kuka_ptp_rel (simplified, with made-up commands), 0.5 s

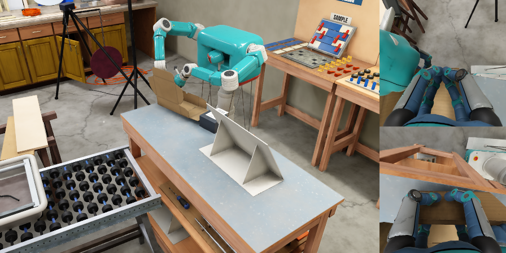R joints 109 29 -124 82 -49 45 91, 497 -88 31, 0 12 -99, -75 66 8, 12, tips 0 -13 118, 13 0 120, 0 13 117, -12 0 119. L joints 76 29 -74 102 -114 51 -45, 429 -84 78, 20 -61 -77, -76 -59 27, 1, tips 0 7 124, 7 0 124, 0 -7 124, -4 0 122. Torso joints 443. Base. Camera 1669 1507 1067, -55 -63 -54, -75 66 0

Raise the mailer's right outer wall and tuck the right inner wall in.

R: PTP_REL {A1 0.25, A2 0.06, A3 -0.14, A4 0.49, A5 -0.13, A6 -0.30, A7 0.35}
R: GRIP(0.0)
R: SET_thumb({thumb_x 0.0, thumb_y 5.6, thumb_z -3.6})
R: SET_index({index_x -7.0, index_y 0.0, index_z -6.7})
R: SET_middle({middle_x 0.0, middle_y -8.9, middle_z -5.6})
R: SET_ring({ring_x 7.4, ring_y 0.0, ring_z -6.9})
L: PTP_REL {A1 2.02, A2 2.87, A3 0.88, A4 3.02, A5 2.42, A6 0.95, A7 0.61}
L: GRIP(0.0)
L: SET_thumb({thumb_x 0.0, thumb_y 11.8, thumb_z 2.2})
L: SET_index({index_x 10.8, index_y 0.0, index_z 1.3})
L: SET_middle({middle_x 0.0, middle_y -10.3, middle_z 1.3})
L: SET_ring({ring_x -10.5, ring_y 0.0, ring_z 1.4})
